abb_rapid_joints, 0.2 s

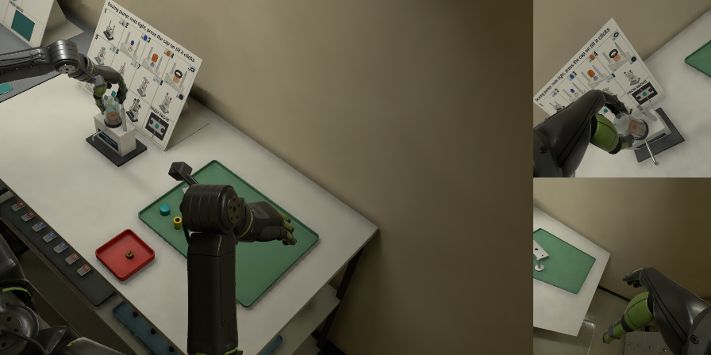R joints 102 64 -50 107 -95 110 -141, 418 -324 1227, 0 0 -100, 100 0 0, 96, tips 15 -12 123, 21 106 124, 4 106 125, -13 107 122, -28 104 102. L joints 68 68 -62 95 61 -68 36, 547 405 967, 0 0 -100, -99 -16 0, 39, tips 15 -19 124, 24 -73 125, 7 -73 126, -10 -43 56, -22 -42 51. Torso joints 405. Base. Camera 9 -709 2017, 50 46 -74, 75 -65 11
T_ROB_R: MoveAbsJ [102.3,63.7,-50.0,107.1,-95.5,109.7,-141.3], vmax, fine, tool0;
T_ROB_R: g_MoveTo 96.0;
T_ROB_R: Set_thumb [15.0,-12.0,123.1];
T_ROB_R: Set_index [21.1,105.6,124.2];
T_ROB_R: Set_middle [4.0,106.3,125.3];
T_ROB_R: Set_ring [-12.5,106.7,121.6];
T_ROB_R: Set_little [-28.1,104.4,102.2];
T_ROB_L: MoveAbsJ [68.2,68.1,-61.6,95.5,61.5,-68.0,36.5], vmax, fine, tool0;
T_ROB_L: g_MoveTo 38.9;
T_ROB_L: Set_thumb [15.2,-19.0,124.5];
T_ROB_L: Set_index [23.7,-72.9,125.5];
T_ROB_L: Set_middle [6.7,-72.8,125.6];
T_ROB_L: Set_ring [-10.1,-43.4,55.9];
T_ROB_L: Set_little [-22.0,-42.2,50.7];
Set_torso [405.0];
Set_base [0.0,0.0,0.0];

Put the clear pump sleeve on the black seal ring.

T_ROB_L: MoveAbsJ [68.0,68.1,-61.7,95.5,61.3,-67.7,36.6], vmax, fine, tool0;
T_ROB_L: g_MoveTo 23.9;
T_ROB_L: Set_thumb [15.9,-30.6,122.6];
T_ROB_L: Set_index [22.9,-66.2,124.4];
T_ROB_L: Set_middle [6.6,-67.4,124.3];
T_ROB_L: Set_ring [-10.2,-43.6,55.7];
T_ROB_L: Set_little [-21.6,-42.2,50.9];
Set_base [0.2,0.0,0.0];
